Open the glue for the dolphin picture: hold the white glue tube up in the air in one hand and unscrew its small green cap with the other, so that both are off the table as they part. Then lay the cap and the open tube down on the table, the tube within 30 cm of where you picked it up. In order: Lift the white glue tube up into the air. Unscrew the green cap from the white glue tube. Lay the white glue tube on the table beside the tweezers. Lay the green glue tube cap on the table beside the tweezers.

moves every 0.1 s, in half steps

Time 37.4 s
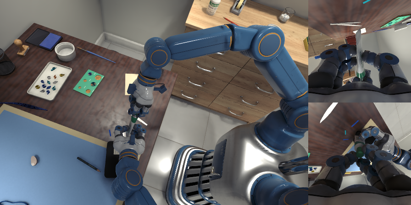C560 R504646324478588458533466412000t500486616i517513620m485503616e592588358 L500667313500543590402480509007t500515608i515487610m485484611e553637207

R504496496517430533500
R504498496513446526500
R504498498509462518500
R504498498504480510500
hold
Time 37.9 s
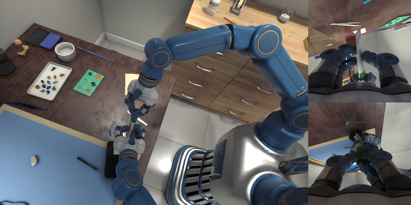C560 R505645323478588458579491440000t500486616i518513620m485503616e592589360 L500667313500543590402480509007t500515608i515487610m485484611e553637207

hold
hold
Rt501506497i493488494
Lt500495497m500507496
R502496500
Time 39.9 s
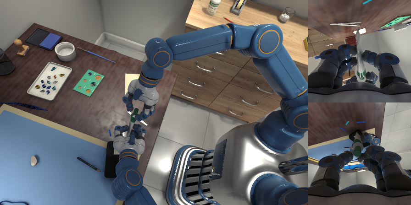C560 R505645323478588458580491440024t500475616i516523617m485520617e592589360 L500667313500543590402480509008t500516609i515487609m485484610e553637207

R500500500498512494500t500501500m500502501
R498500502491534484500
R496498504485560472500
R496500506481582461500
R498502508479592455500
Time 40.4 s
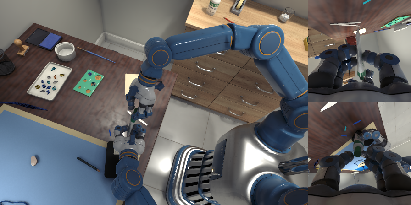C560 R504645324478588458545471415024t500476616i515523617m485522617e592588358 L500667313500543590402480509008t500516609i515487609m485484610e553637207

R498502508477596455500
R500502508477598455500
R504504508476598453500
R504502508476598453500e501486478
R504502508476598453500
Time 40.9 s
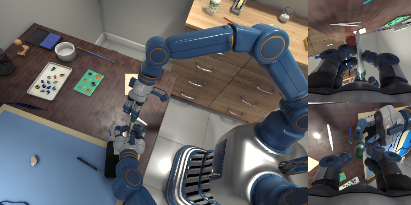C560 R504646326478588458447453429024t500476616i515523617m485522617e592585353 L500667313500543590402480509008t500516609i515487609m485484610e553637207

R506502504477596455500
R510504504477596455500
R510502502476598453500
R510500500476598453500
R510500498476598453500
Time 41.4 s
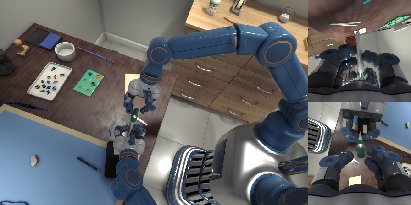C560 R506647327478588458403483514024t500476616i515523617m485522617e594581349 L500667313500543590402480509008t500516609i515487609m485484610e553637207

R510500498476598453500
R510498496477598455500
R510498494477598455500
R506496494476596453500
R504496492476596453500
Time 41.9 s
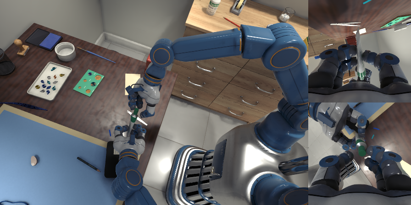C560 R509647326478588458456530585024t500476616i515523617m485522617e595578343 L500667313500543590402480509008t500516609i515487609m485484610e553637207

R504496490476598453500
R504496490476598453500
R500494492477598455500
R496494494477598455500
R496494494476598453500
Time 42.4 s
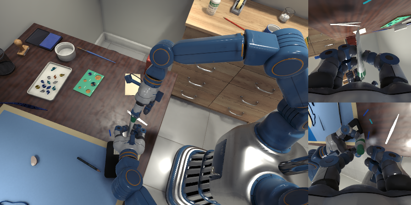C560 R508646324478588458554547570024t500476616i515523617m485522617e594576335 L500667313500543590402480509008t500516609i515487609m485484610e553637207

R494494494476596453500
R494496496479592455500 Li499501499m501503498
R494498498481586459500
R494496498483570467500
R496498498487550476500
